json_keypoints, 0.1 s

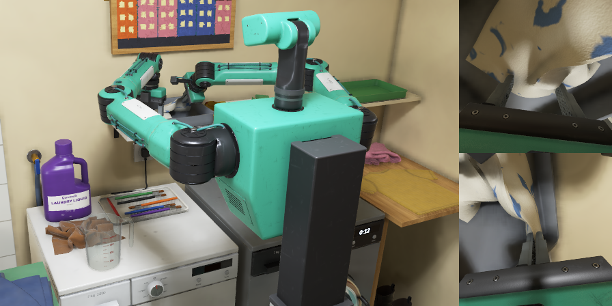R 806 -63 391, 76 1 -64, 64 0 76, 3. L 774 90 339, 1 0 -100, -70 -71 -1, 73. Base. Camera -1011 776 991, 80 -46 -38, -48 -88 5
{"right": {"points": [714.1, -64.4, 468.4, 798.5, -62.7, 382.4, 813.2, -62.7, 399.8]}, "left": {"points": [772.9, 90.1, 459.0, 741.7, 57.2, 338.7, 806.7, 123.0, 339.4]}, "base": [0.0, 0.0, 0.000]}

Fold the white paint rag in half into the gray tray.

{"right": {"points": [713.5, -64.8, 468.5, 799.0, -63.0, 383.7, 811.9, -63.1, 399.1]}, "left": {"points": [771.2, 87.8, 459.0, 739.8, 54.9, 338.7, 804.8, 120.8, 339.3]}}
